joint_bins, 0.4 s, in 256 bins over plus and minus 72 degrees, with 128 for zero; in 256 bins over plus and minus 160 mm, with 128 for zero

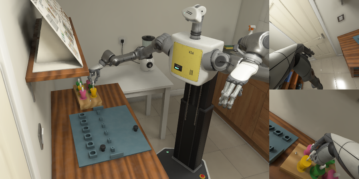R joints -26 54 19 123 38 -56 38, 433 -600 1039, 18 5 -98, 92 -37 15, 1, tips 17 43 133, 27 66 136, 6 55 132, -11 46 60. L joints 29 93 12 117 91 -93 36, 510 483 1426, 0 0 -100, -100 0 0, 104, tips 9 10 133, 25 -112 135, 7 -113 135, -11 -113 131. Torso joints 880. Base. Camera 1328 794 1901, -60 -63 -49, -73 68 2

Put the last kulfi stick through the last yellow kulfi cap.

129 124 123 124 123 132 126 0 128 128 128 128 129 128 128 128 128 128 128 128 128 128 128 128 128 128 128 255 128 128 128 128 128 128 128 128 128 128 128 128 128 128 128 128
